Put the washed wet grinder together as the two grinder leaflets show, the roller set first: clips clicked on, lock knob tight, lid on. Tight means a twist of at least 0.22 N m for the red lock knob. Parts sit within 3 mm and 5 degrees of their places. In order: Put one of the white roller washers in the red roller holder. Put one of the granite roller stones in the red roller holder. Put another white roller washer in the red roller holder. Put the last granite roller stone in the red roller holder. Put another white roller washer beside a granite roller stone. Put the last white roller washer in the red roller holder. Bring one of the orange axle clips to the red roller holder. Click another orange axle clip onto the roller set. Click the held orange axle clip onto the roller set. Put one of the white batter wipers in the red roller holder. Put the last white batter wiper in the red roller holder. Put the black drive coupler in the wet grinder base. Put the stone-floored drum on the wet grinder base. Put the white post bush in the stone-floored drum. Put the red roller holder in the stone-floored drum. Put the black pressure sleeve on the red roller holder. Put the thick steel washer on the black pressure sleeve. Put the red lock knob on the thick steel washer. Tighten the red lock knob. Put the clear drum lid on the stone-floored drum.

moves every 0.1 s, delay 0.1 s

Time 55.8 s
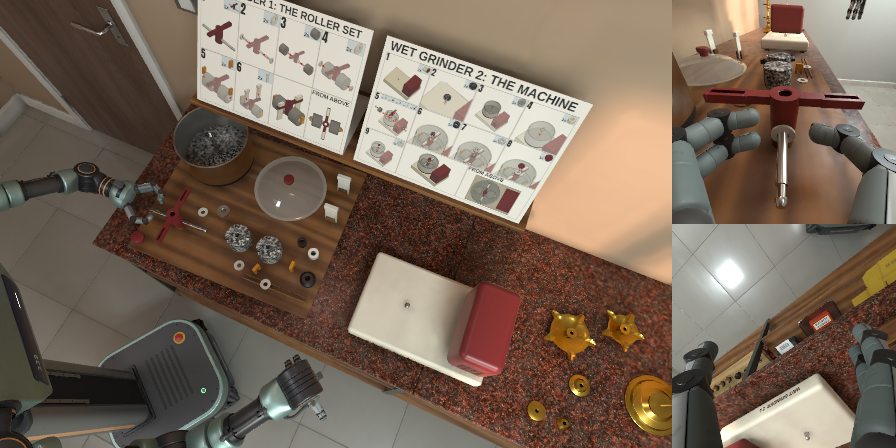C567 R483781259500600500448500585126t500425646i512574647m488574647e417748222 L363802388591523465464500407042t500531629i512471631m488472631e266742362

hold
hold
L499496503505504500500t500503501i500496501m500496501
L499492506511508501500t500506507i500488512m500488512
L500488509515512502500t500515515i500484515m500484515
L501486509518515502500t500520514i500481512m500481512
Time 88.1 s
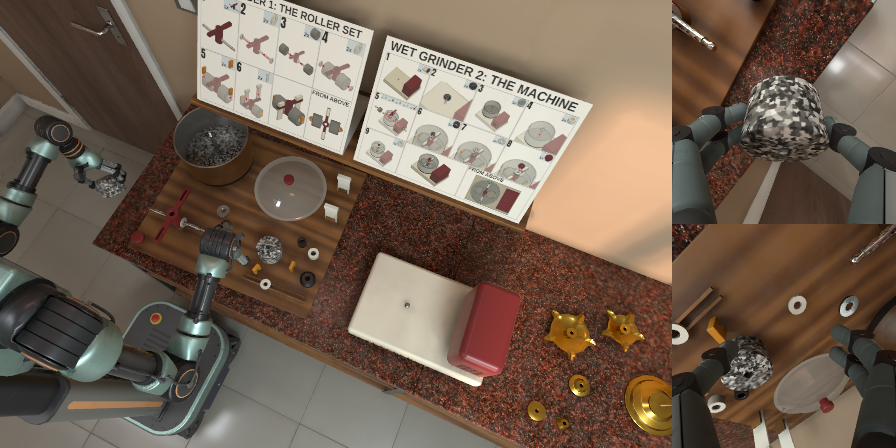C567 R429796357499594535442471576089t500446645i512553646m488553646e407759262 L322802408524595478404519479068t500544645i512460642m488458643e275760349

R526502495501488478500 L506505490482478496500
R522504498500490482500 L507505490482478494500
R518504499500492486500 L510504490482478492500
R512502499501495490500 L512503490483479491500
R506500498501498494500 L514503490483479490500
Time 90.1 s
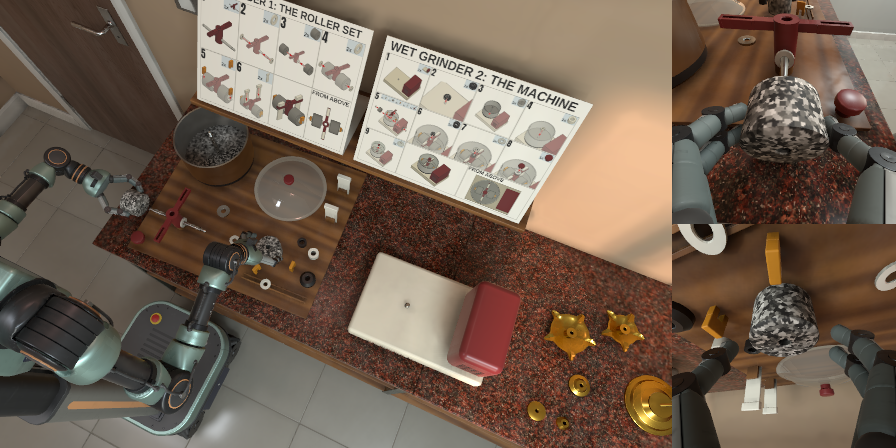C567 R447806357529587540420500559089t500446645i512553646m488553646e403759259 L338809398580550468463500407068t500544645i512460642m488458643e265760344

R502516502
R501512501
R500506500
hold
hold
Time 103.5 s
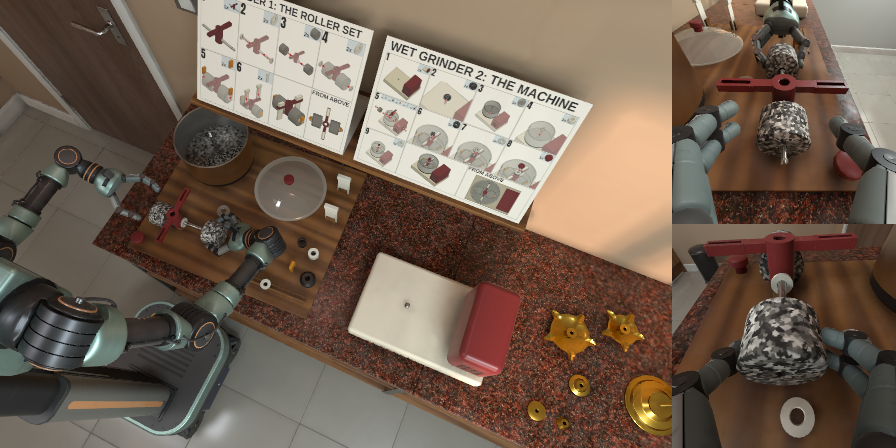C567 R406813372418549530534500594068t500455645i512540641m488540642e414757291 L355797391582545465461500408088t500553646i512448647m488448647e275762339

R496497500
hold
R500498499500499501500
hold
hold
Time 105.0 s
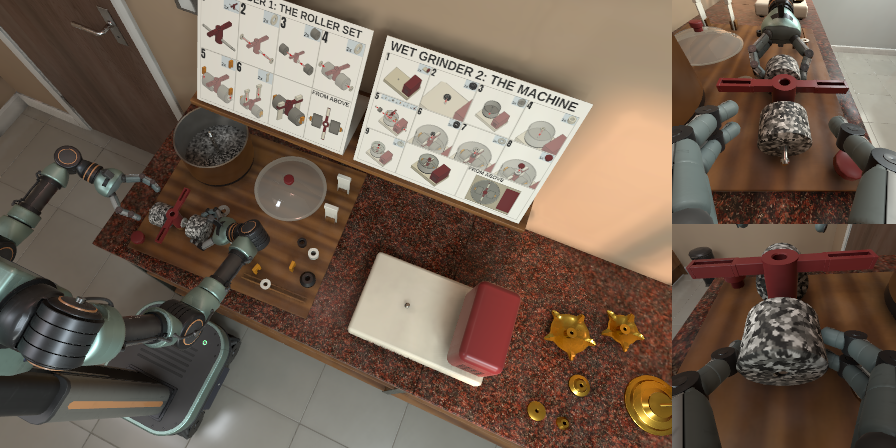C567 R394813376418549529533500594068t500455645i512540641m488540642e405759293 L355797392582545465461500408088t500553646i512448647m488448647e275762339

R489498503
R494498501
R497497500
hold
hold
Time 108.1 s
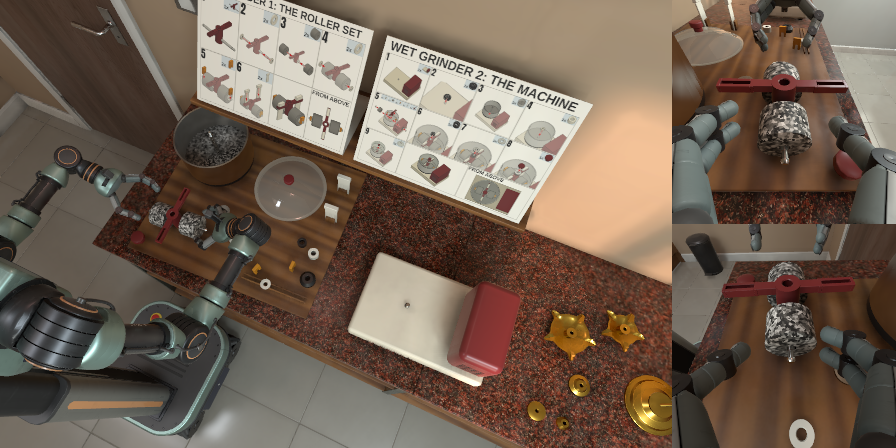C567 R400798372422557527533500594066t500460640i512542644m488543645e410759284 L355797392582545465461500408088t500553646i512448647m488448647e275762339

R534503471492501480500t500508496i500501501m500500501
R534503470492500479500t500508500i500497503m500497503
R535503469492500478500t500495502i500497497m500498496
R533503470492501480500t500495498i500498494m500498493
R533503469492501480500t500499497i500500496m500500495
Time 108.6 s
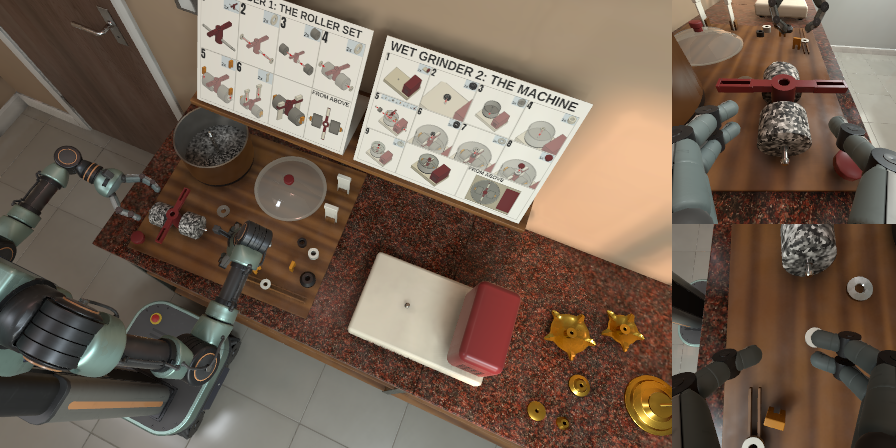C567 R422802355453587518534500594043t500470633i512531635m488531636e418756272 L355797391582545465461500408088t500553646i512448647m488448647e275762339

R533502469492501480500t500502498i500503500m500502500
R531501471492501481500t500509496i500494497m500494497
R527501475493501483500t500501499i500498499m500498499
R522501479495501486500t500505498i500494498m500494498
R517501483496500489500t500498501i500501501m500501501
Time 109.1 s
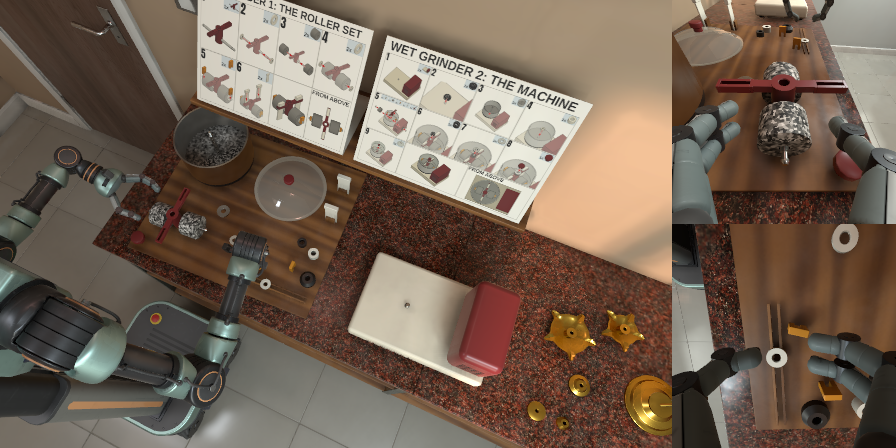C567 R439803340484599506536500593039t500472629i512528630m488529630e423753261 L355797391582545465461500408088t500553646i512448647m488448647e275762339

R512500488497500492500t500498501
R506499493498500496500
R501499498
hold
hold
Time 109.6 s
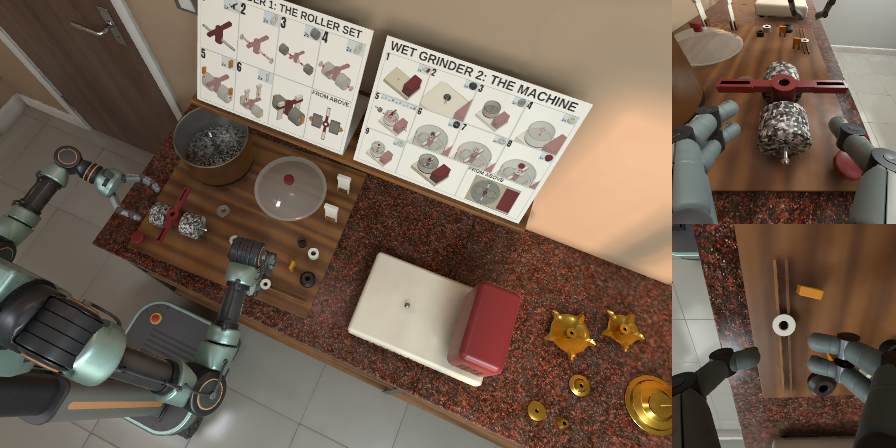C567 R447804334500600500536500593041t500470629i512528631m488529631e424751258 L355797391582545465461500408088t500553646i512448647m488448647e275762339

R499507499
R499516499500500499500
R499520499
R499521499
R499521499
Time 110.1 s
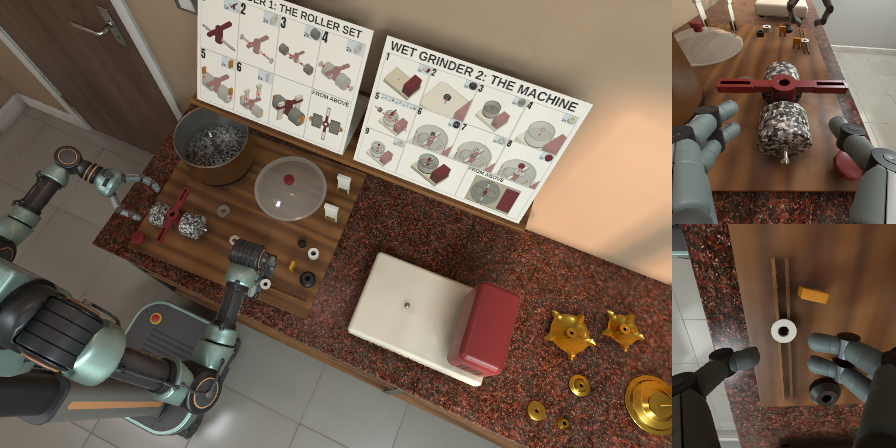C567 R446809334500600500536500593041t500470630i512528631m488529631e421753258 L355797391582545465461500408088t500553646i512448647m488448647e275762339

R499520499
R499516500
R499512499
R500506499
hold
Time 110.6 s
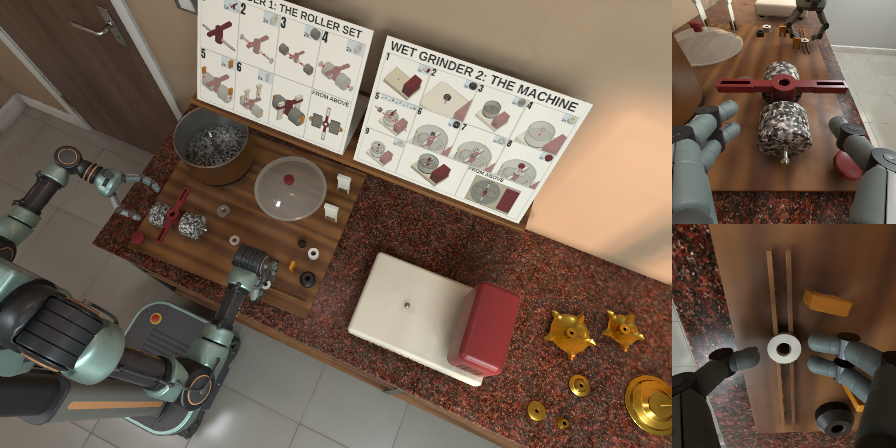C567 R446820334500600500536500593041t500470630i512528631m488529631e416756260 L355797391582545465461500408088t500553646i512448647m488448647e275762339

R499499500
hold
Rt500505500i500496500m500496500
Rt500506500i500495500m500495500
Ri500495500m500495500
Rt500503500i500495500m500495500
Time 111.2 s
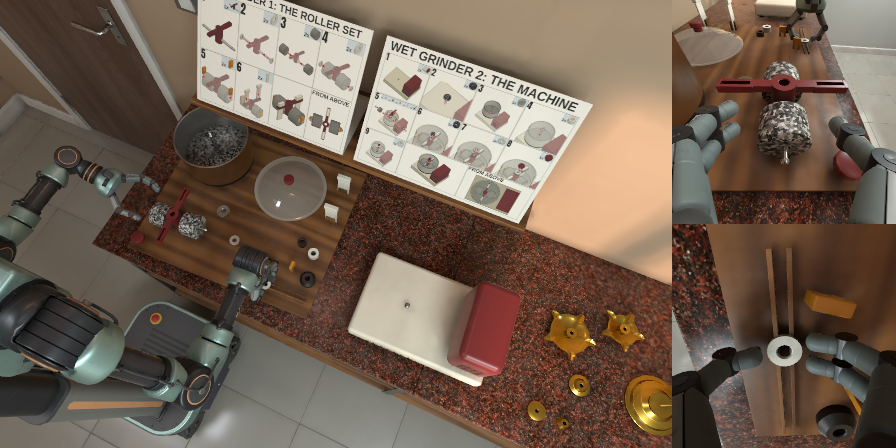C567 R446821334500600500536500593037t500473630i512527631m488527631e416756260 L355797391582545465461500408088t500553646i512448647m488448647e275762339

Ri500495500m500495500
Rt500502500i500495500m500495500
Rt500503500i500495500m500495500
Rt500503500i500495500m500495500
Rt500499500i500499500m500499500
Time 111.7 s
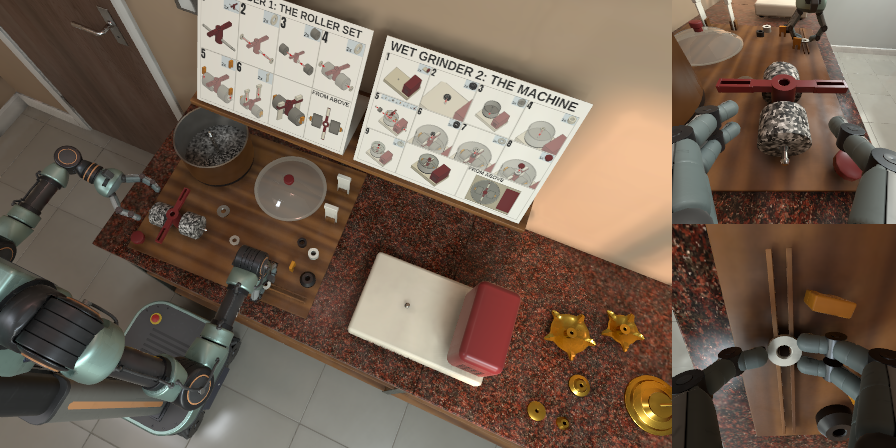C567 R446821334500600500536500593024t500477630i512519631m488519631e416756260 L355797391582545465461500408088t500553646i512448647m488448647e275762339

Rt500502498i500498498m500498498
Rt500504497i500497497m500497497
Rt500505497i500497498m500496498
hold
Rt500506498i500495499m500495499
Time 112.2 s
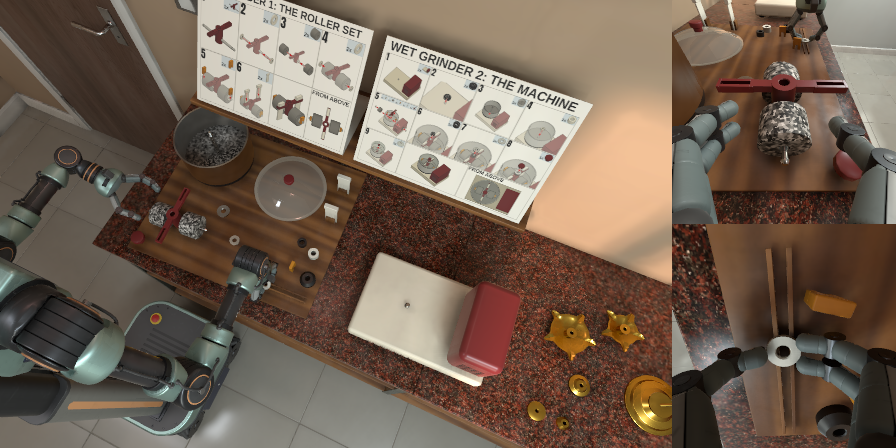C567 R446821334500600500536500593024t500477629i512518630m488518630e416756260 L355797391582545465461500408088t500553646i512448647m488448647e275762339

hold
Ri500495498m500495498
hold
R499497500
R499489500
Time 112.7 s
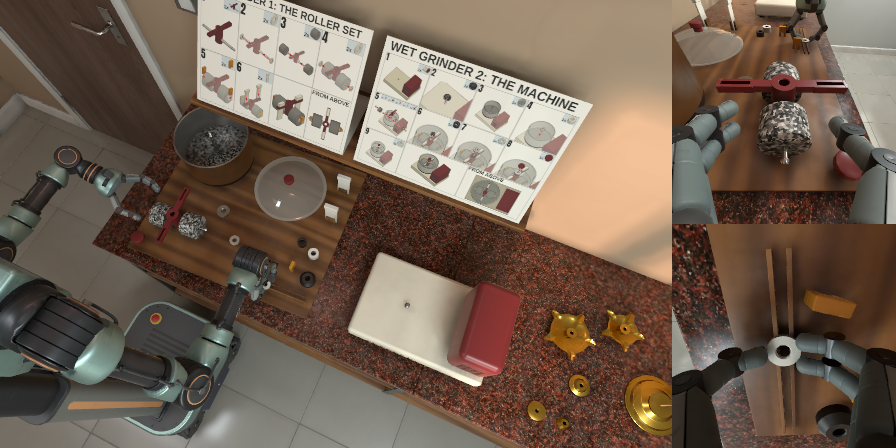C567 R446821334500600500536500593024t500477630i512518631m488518631e416756260 L355797391582545465461500408088t500553646i512448647m488448647e275762339

R500479502500500501500
R498473511501500506500
R496472523503500512500
R492478533505500518500
R488485538507500521500
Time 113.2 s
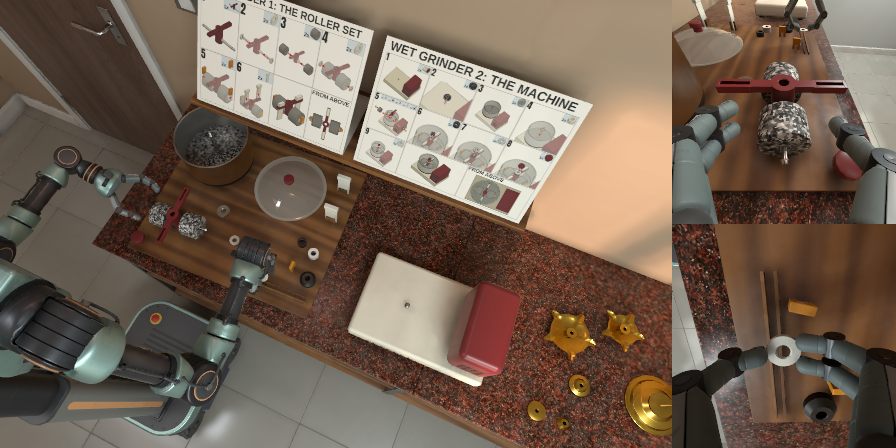C567 R445811338494600502536501593024t500477630i512518631m488518631e422754264 L355797391582545465461500408088t500553646i512448647m488448647e275762339

R483495536509501524500
R480505530510501525500
R480511520510501525500
R478513515510501525500
R475510513510500525500
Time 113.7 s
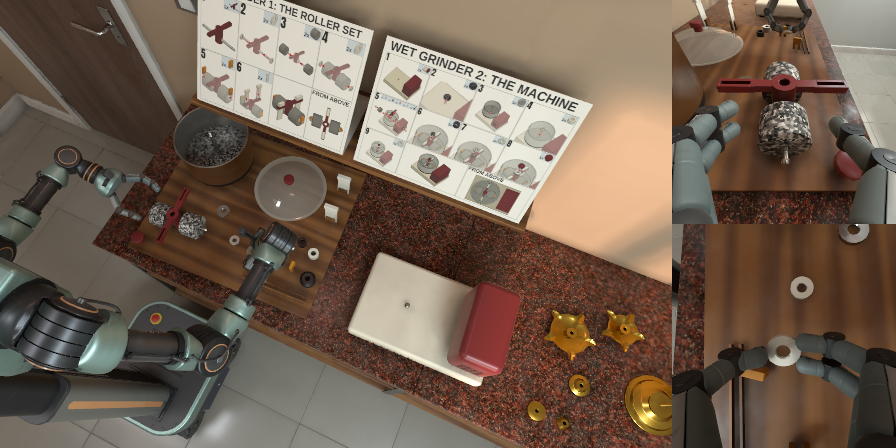C567 R435809357449584517536503593024t500477630i512518631m488518631e425753278 L355797391582545465461500408088t500553646i512448647m488448647e275762339

R469505514510498525500
R465499517510498523500
R461497520510498522500
R465499518509499518500
R470500515507500514500
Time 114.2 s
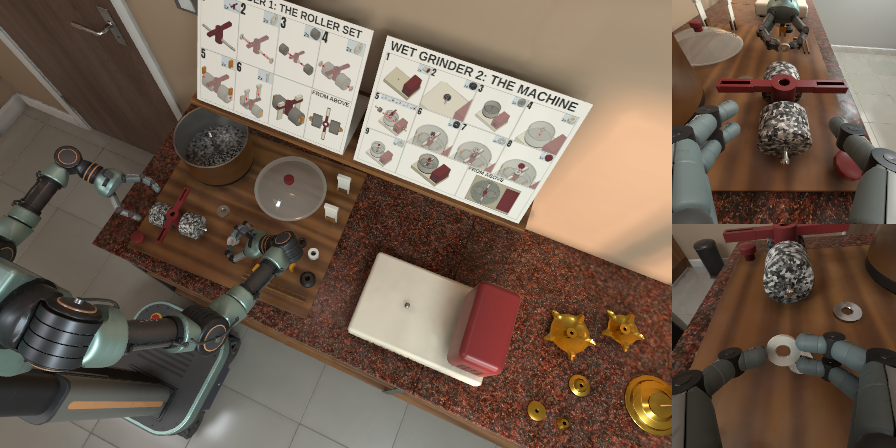C567 R417811367417548528533502595024t500477630i512518631m488518631e421754291 L355797391582545465461500408088t500553646i512448647m488448647e275762339

R477501511505501511500
R484500508504501507500
R492500504502500503500
R497499501
R499499499
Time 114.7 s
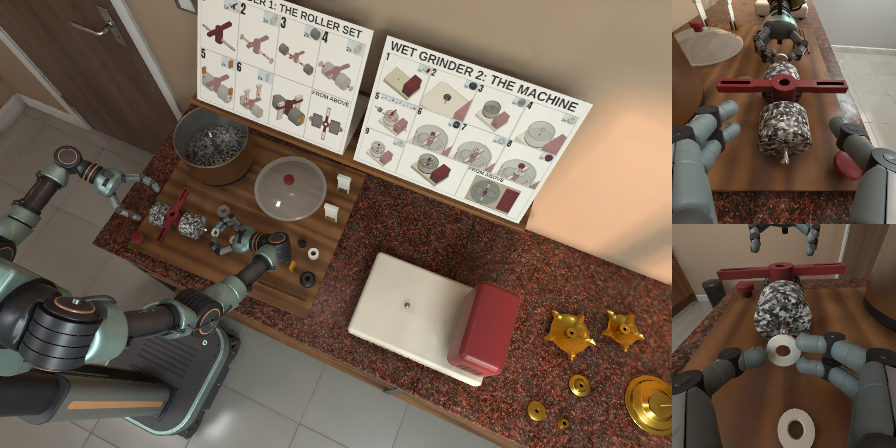C567 R406811372410530532533500594024t500477630i512518631m488518631e418753299 L355797391582545465461500408088t500553646i512448647m488448647e275762339

hold
hold
hold
R498500500
R497501500
R495501501
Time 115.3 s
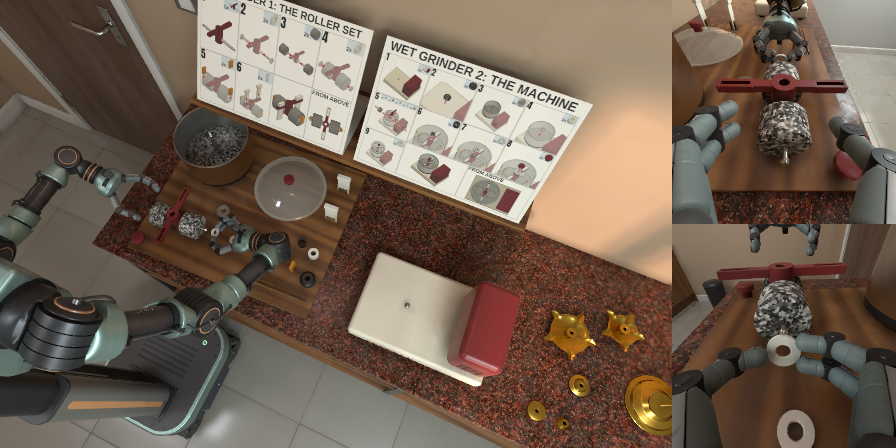C567 R406811373410530531533500594024t500477630i512518631m488518631e417754299 L355797391582545465461500408088t500553646i512448647m488448647e275762339

R495501501
R495501501
R495501501
R495501501
R495501501
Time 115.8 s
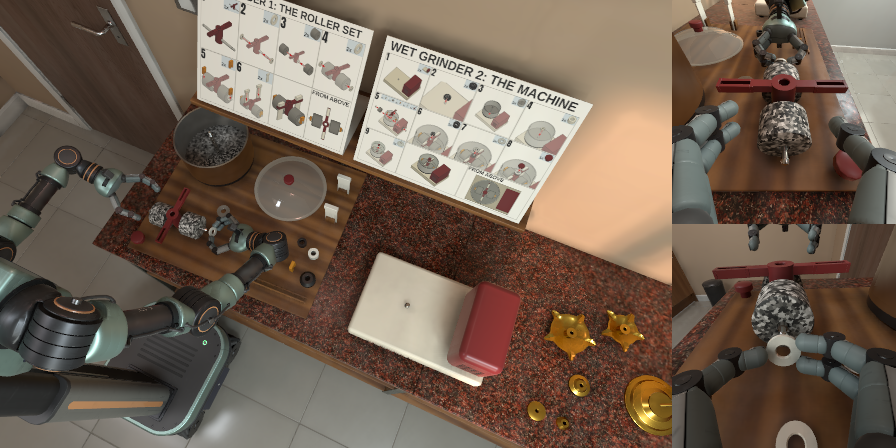C567 R403812374410530531533500594024t500477630i512518631m488518631e416754300 L355797391582545465461500408088t500553646i512448647m488448647e275762339

R495501501
R494501501500500501500
R494501501
R495500501
R495499501
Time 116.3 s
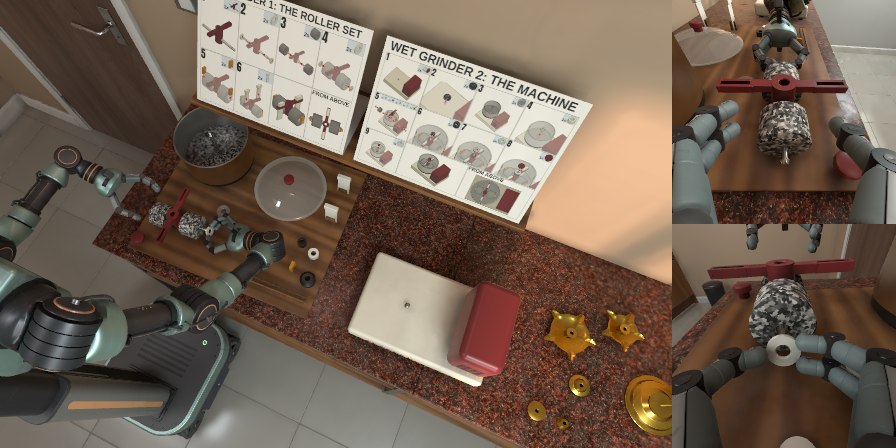C567 R401814375409529531533500594024t500477630i512518631m488518631e415754301 L355797391582545465461500408088t500553646i512448647m488448647e275762339

R494499500
R494499500
R494499501
R494499502
R494500501
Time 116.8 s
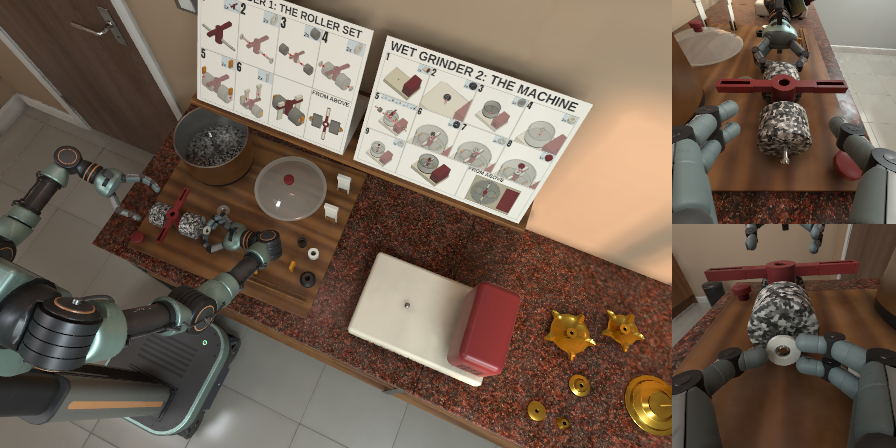C567 R398814375410529531533500594024t500477630i512518631m488518631e413755301 L355797391582545465461500408088t500553646i512448647m488448647e275762339

R494499501
R494499501
R495499501
R495499501
R494499501
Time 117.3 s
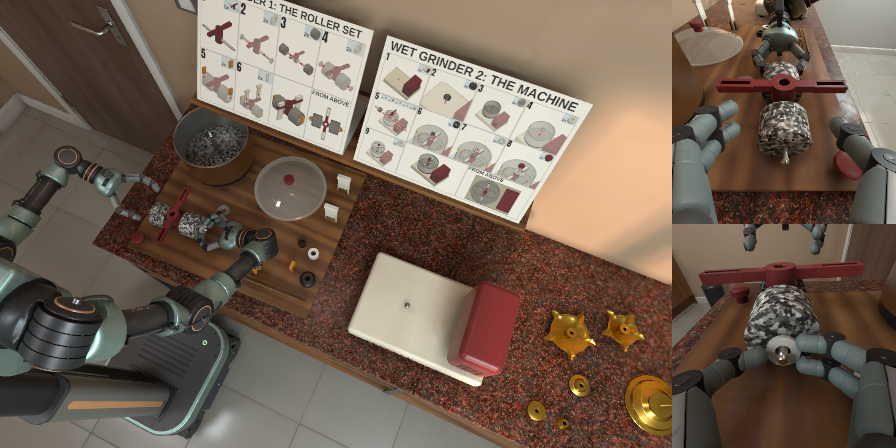C567 R395814376410529531533500594024t500477630i512518631m488518631e411755301 L355797391582545465461500408088t500553646i512448647m488448647e275762339

R493499501
R495499501
R499499499t500506497i500498501
hold
hold
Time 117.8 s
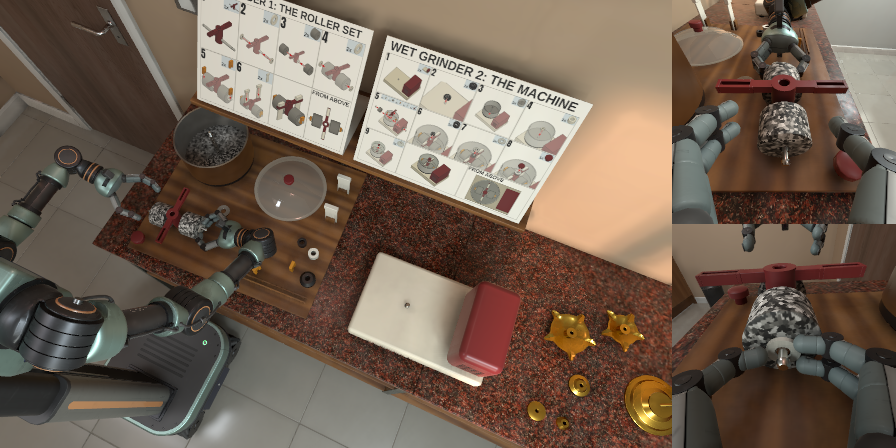C567 R394814377410529532533500594023t500477630i512516629m488518631e410756301 L355797391582545465461500408088t500553646i512448647m488448647e275762339

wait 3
Ri500499501
Rt500503498i500499500m500498499
Rt500499500i500500501m500501500
Rt500498500i500502500m500502500
Rt500497500i500503500m500503500
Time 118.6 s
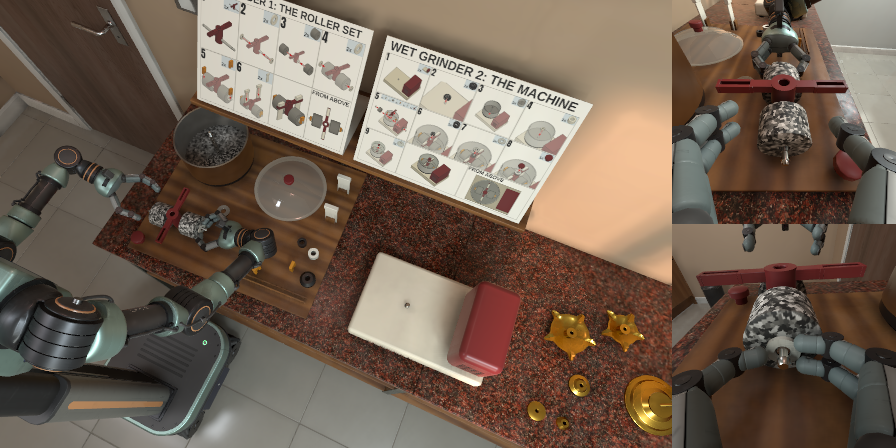C567 R394814377410529531533500594023t500477630i512516630m488518631e411756301 L355797391582545465461500408088t500553646i512448647m488448647e275762339

Rt500496500i500505500m500505500
Rt500492500i500512501m500509500
Rt500495500i500514502m500508500
Ri500513502
Ri500511502
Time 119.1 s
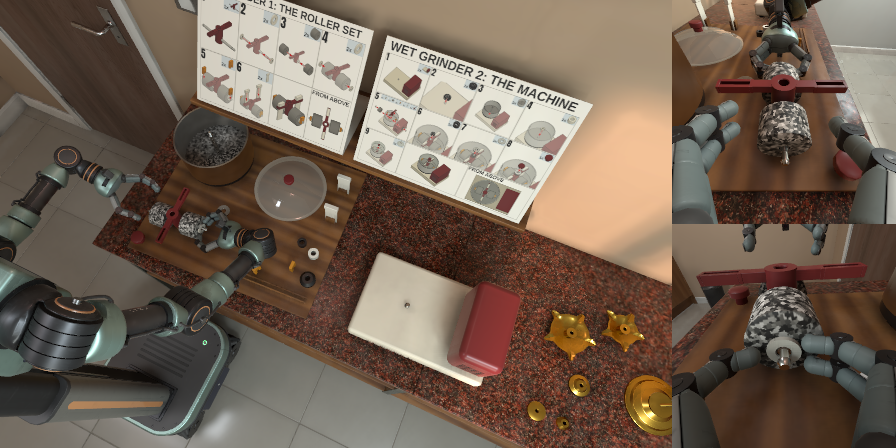C567 R394814377410529531533500594039t500470630i512525629m488527631e411756301 L355797391582545465461500408088t500553646i512448647m488448647e275762339

hold
Rt500497501i500503501m500500499
Rt500502499i500495500m500498499
R505497498t500504498i500494500m500497499
R514494494t500503499m500498500
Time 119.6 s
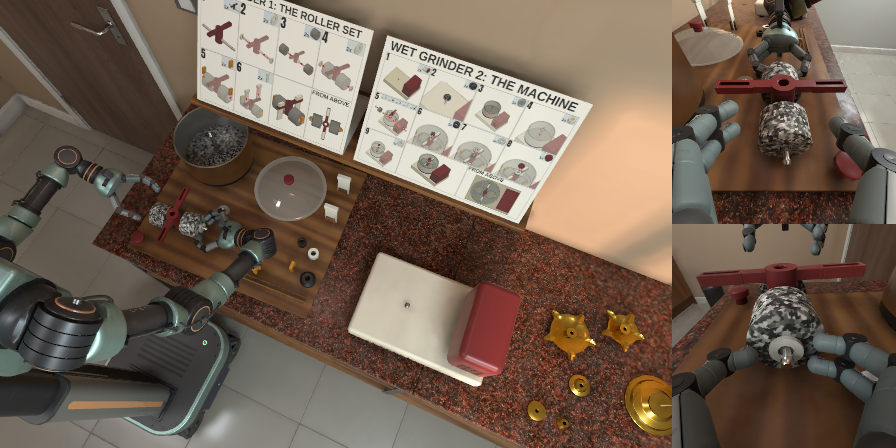C567 R394814377410529532533500594044t500469630i512532630m488528630e411756301 L355797391582545465461500408088t500553646i512448647m488448647e275762339

R517485493t500499501i500500501m500502501
R512475495t500498501
R506473496
R503477497
R501485499
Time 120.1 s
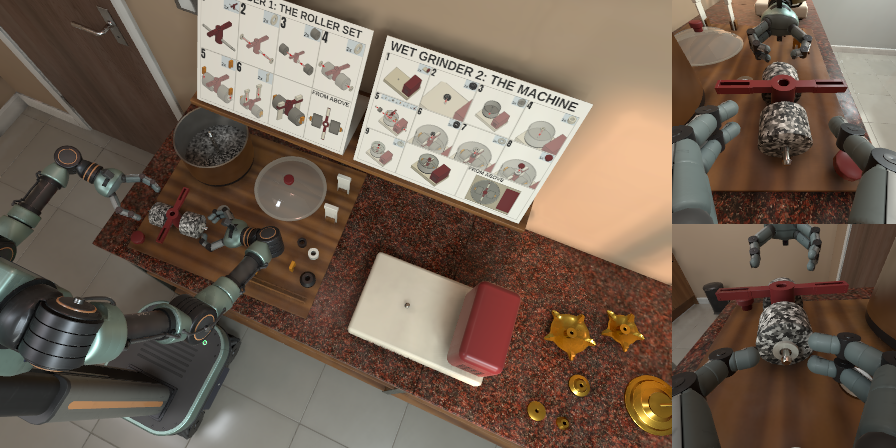C567 R401805375410529531533500594042t500470630i512529631m488529631e414756295 L355797391582545465461500408088t500553646i512448647m488448647e275762339

R500493499
hold
hold
L498498500501500501500t500498500
L493495507503500504500t500489497i500508499m500508500
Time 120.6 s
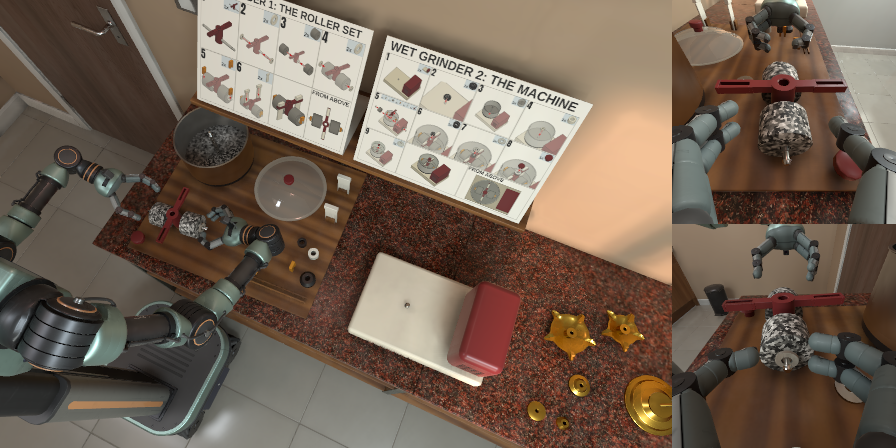C567 R401801374410529531533500594042t500470630i512529631m488529631e414757293 L355797392582545465461500408088t500553646i512448647m488448647e275762339

L486492515507499508500t500487493i500511495m500511496
L479488523510498513500i500512493m500511494
L475486527512498517500t500494493i500514485m500513485
L472484530513497519500t500490490i500512488m500511487
L469481532514496520500t500490494i500499501m500500501
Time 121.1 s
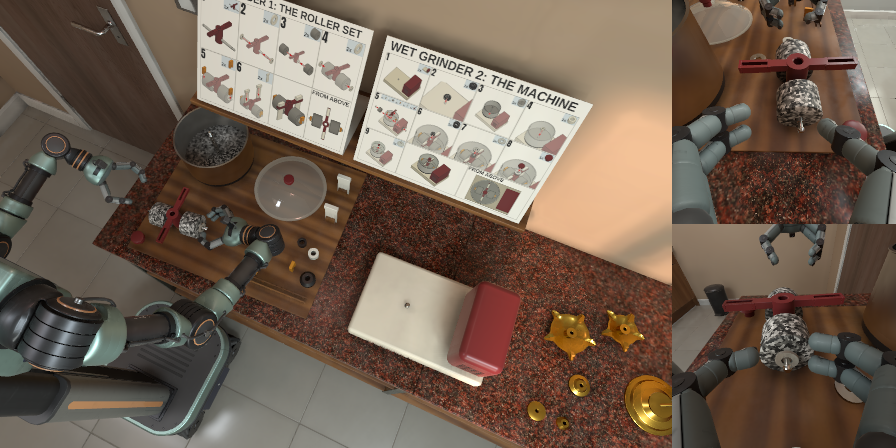C567 R401801374410529531533500594042t500470630i512529631m488529631e414757293 L346793401572564474462505408059t500539638i512464638m488463639e271761344

L468481532514495520500t500490498i500502503m500503503
L468481531514494520500t500504502i500502497m500503497
L467481530513493520500t500505498i500502494m500502493
L469482528512492518500t500502497i500500496m500500495
L472483525511492516500t500499497i500499498
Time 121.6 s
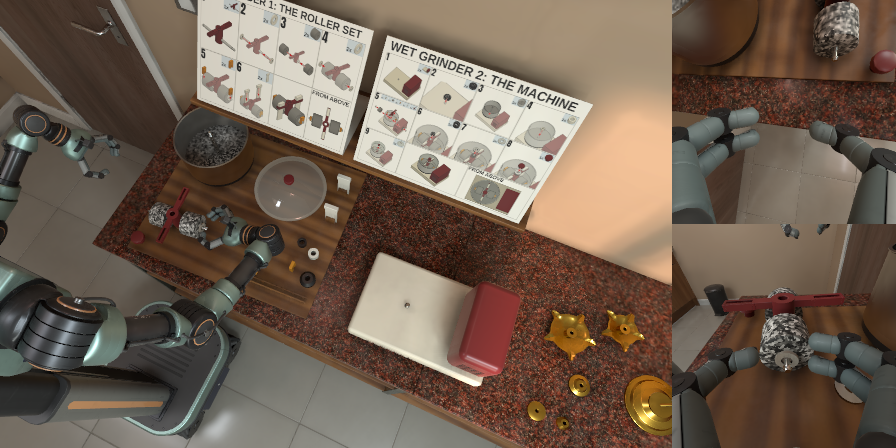C567 R401801374410529531533500594042t500470630i512529631m488529631e414757293 L328783419544590500468516407046t500533633i512470632m488470632e268758353

L476485520509493513500t500491495i500507497m500507497
L482489515506495510500t500499499i500502500m500502500
L486492510504496508500t500500501
L493496504503498504500t500502501i500498501
L498497501
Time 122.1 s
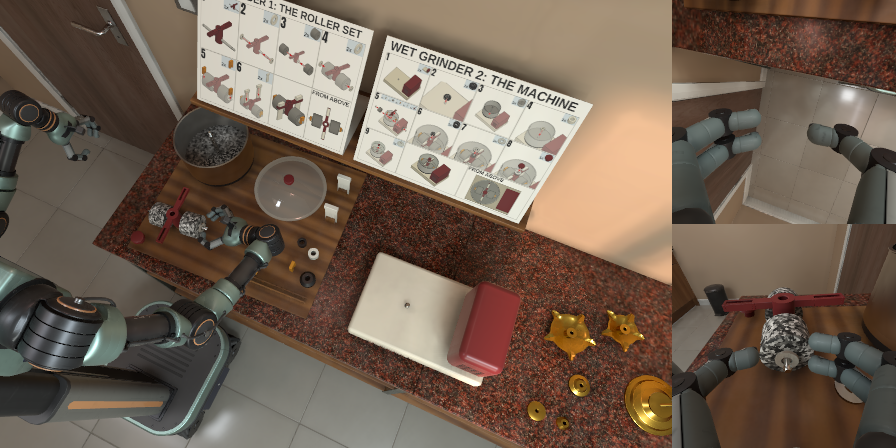C567 R401801374410529531533500594042t500470630i512529631m488529631e414757293 L315777430521596517475522406040t500530629i512472630m488472630e269756357

L500499499500500500500
hold
hold
hold
B499500497
B498498490
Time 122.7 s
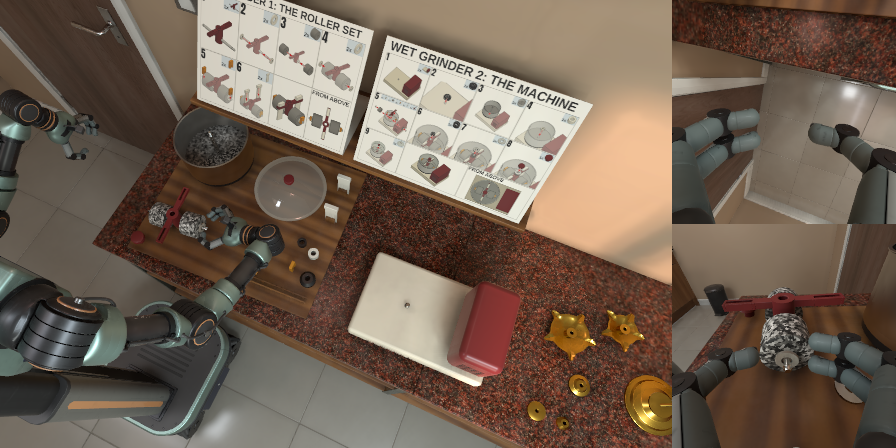C567 R401801374410529531533500594042t500470630i512529631m488529631e414757293 L315777431520596518475523406041t500530629i512471631m488471631e270756357

B496496479
B493494467
B490493457
B489492448
B487491439
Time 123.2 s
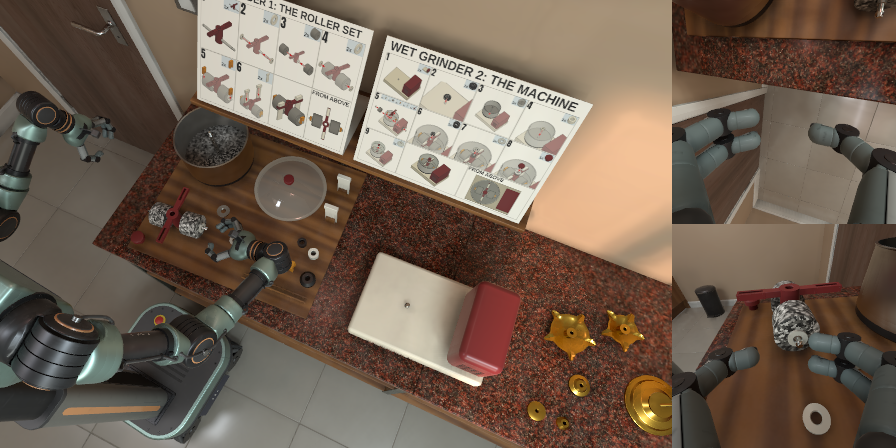C567 R410801363413529540542500591042t500470630i512529631m488529631e415757280 L330777428522596516466523409041t500530629i512471631m488471631e278756359

B486489434
B484488429
B484488425
B483488422
B483489423
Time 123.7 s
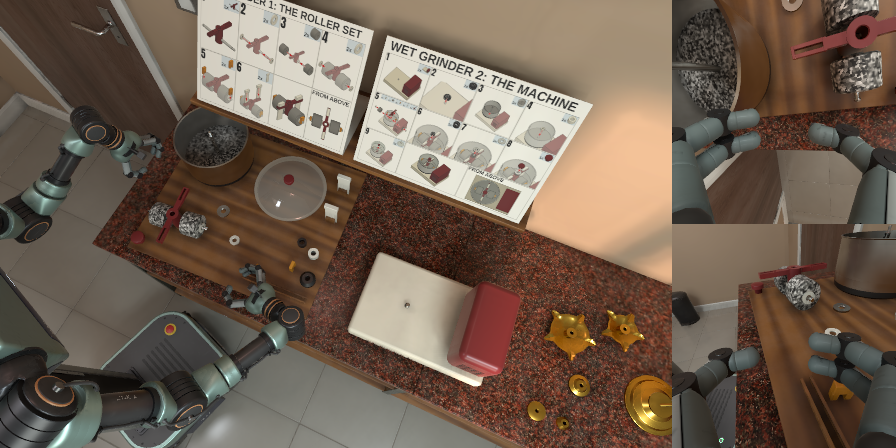C567 R427801333424529559561500579042t500470630i512529631m488529631e412757247 L364777414525596511446523419041t500530629i512471631m488471631e300756358

B483489425
B485489429
B486489432
B487491440
L499499500 B489492449
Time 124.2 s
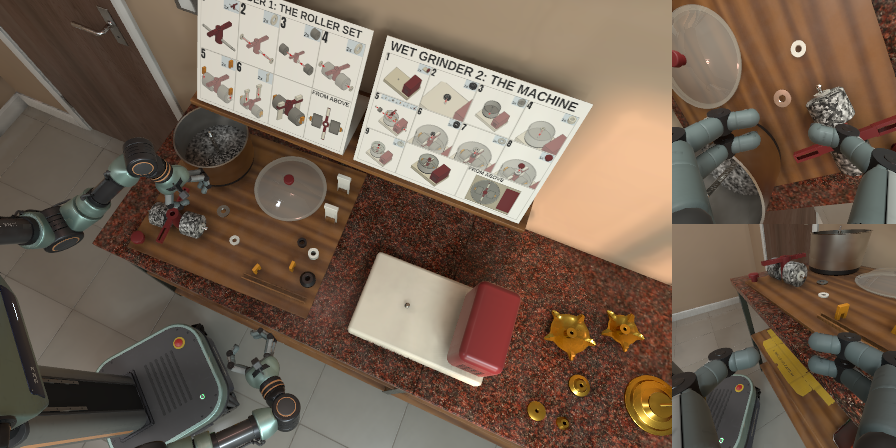C567 R438801287446529579583500556042t500470630i512529631m488529631e400757214 L403777383527596503424523440041t500530629i512471631m488471631e323756352

B491493458
B493494467
B495497478
B498499489
hold
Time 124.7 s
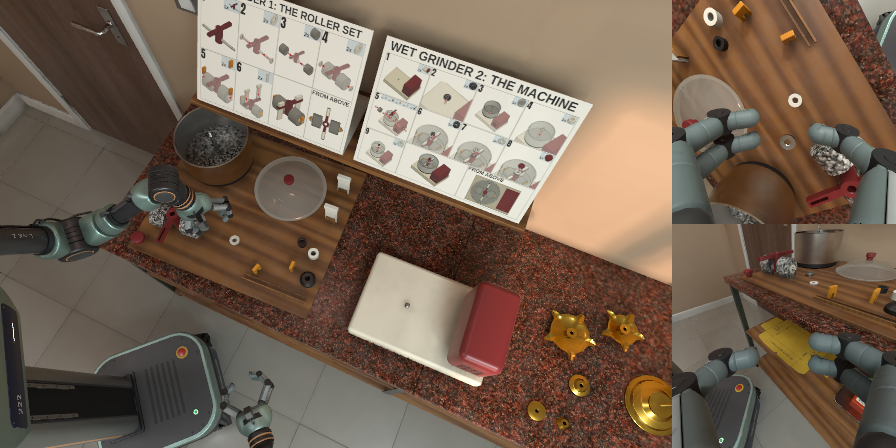C567 R438801264459529586590500543042t500470630i512529631m488529631e389757198 L417776365527596499416523452041t500530629i512471631m488471631e334756346

hold
hold
hold
hold
L499510501500498503500
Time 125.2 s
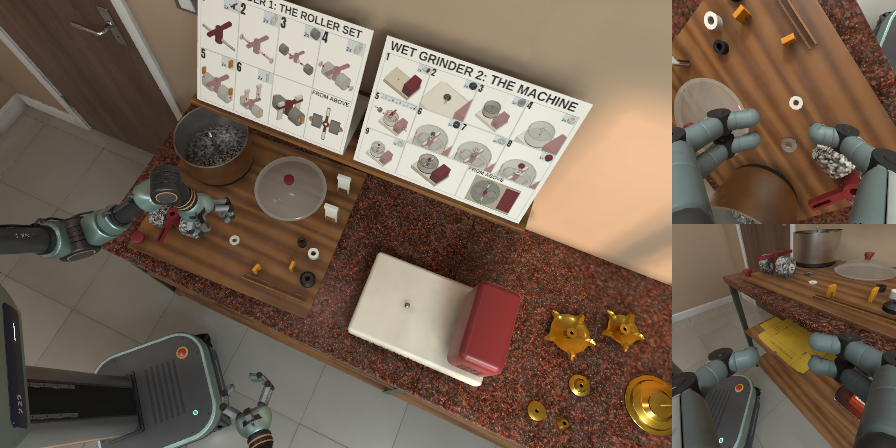C567 R438801264459529586590500543042t500470630i512529631m488529631e389757197 L418777365527596498415523452041t500530629i512471631m488471631e334756346

L501524504500496507500
L503535505500494510500
R500499500 L503542506500493511500
L502541506500493511500
L501538506500493511500
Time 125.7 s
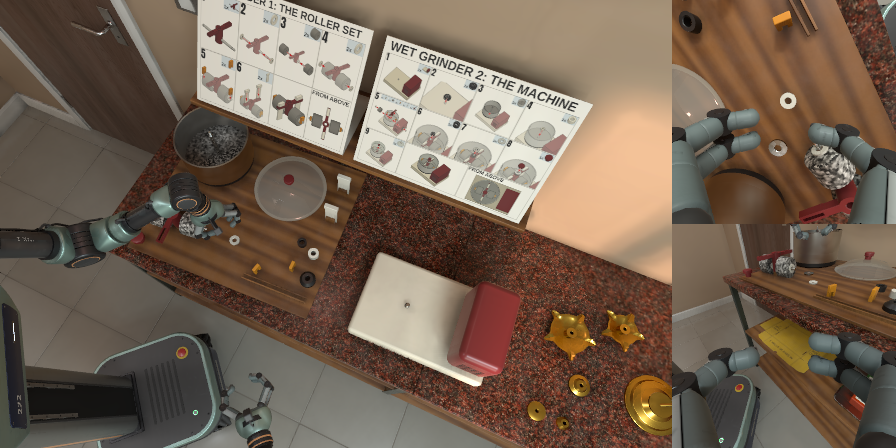C567 R438801264459529586590500543042t500470630i512529631m488529631e389757197 L418789367516599499417513446041t500530629i512471631m488471631e339756341

L501528505501495508500
L500519503501497505500
L499510501
L499502500500499501500
hold
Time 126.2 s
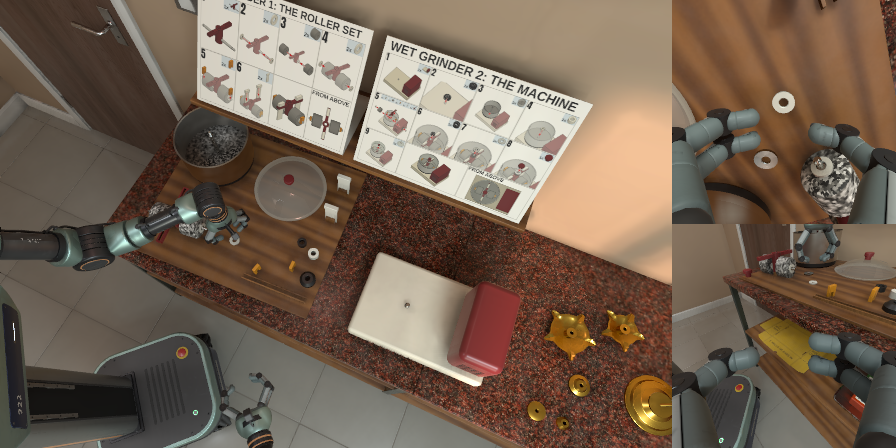C567 R438801264459529587590500543042t500470630i512529631m488529631e389757197 L419806369500600500421500439041t500530629i512471631m488471631e345755339

hold
hold
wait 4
L499508501500500499500
L499517501
L499521501
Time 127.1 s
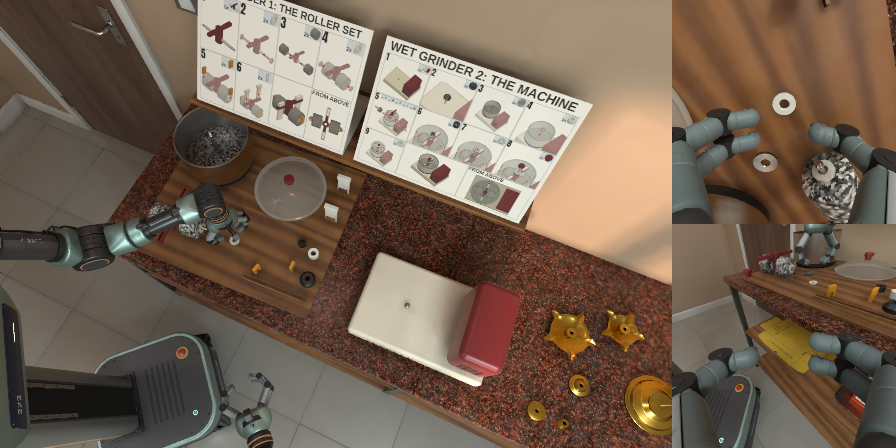C567 R438801264459529587590500543042t500470630i512529631m488529631e389757197 L419808370500600500422500438041t500530629i512471631m488471631e346755339

L499522500
L499522500
L499520500
L499517500
L499512499
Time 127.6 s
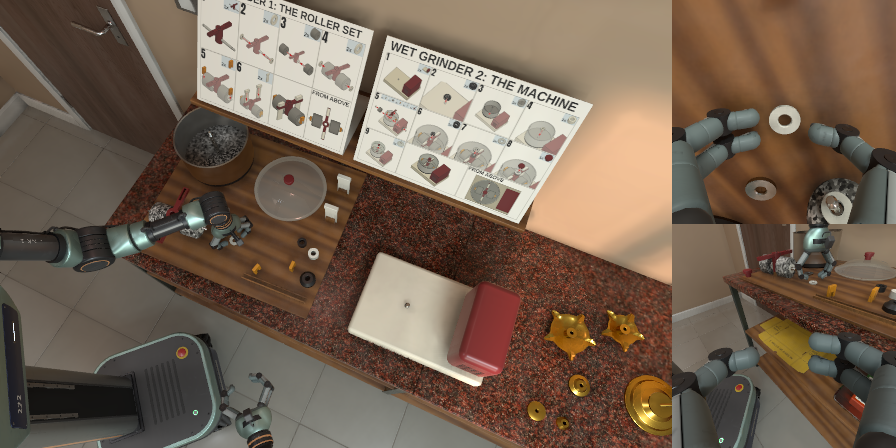C567 R438801264459529587590500543042t500470630i512529631m488529631e389757197 L419820370500600500422500438041t500530629i512471631m488471631e346755339

L499506500
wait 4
L500500499
hold
L499501499
Lm500499500
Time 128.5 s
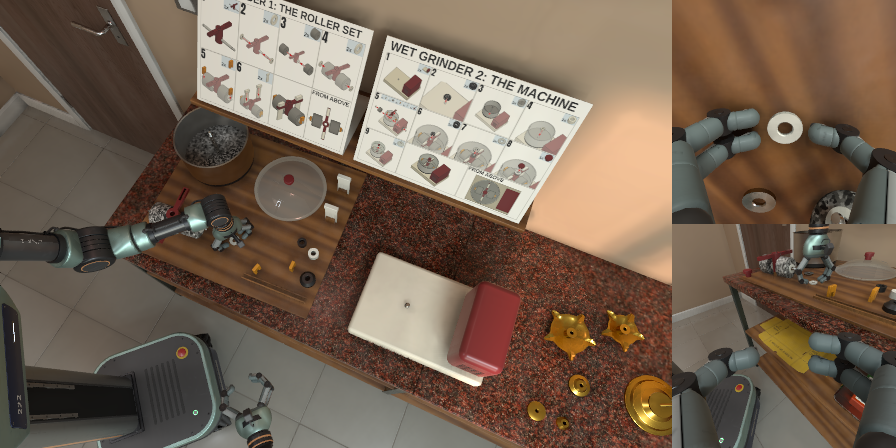C567 R438801264459529587590500543042t500470630i512529631m488529631e389757197 L419823370501600500422501438041t500530629i512471630m488472630e346755338

hold
L499500500
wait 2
Lt500495501i500504501m500504501
hold
Lt500495500i500505500m500505500
Li500505500m500505500
Lt500498500i500505500m500505500
Lt500498500i500505500m500505500
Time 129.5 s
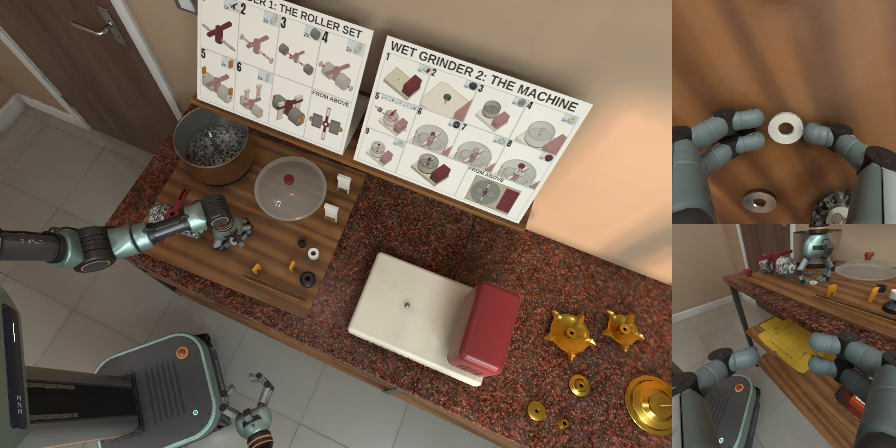C567 R438801264459529587590500543042t500470630i512529631m488529631e389757197 L419823370501600500422501438032t500525629i512476631m488476631e346755338

Lt500497500i500505500m500505500
Lt500497500i500505500m500505500
Lt500496500i500505500m500505500
Lt500501500i500505500m500499500
Lt500499499i500501499m500501499
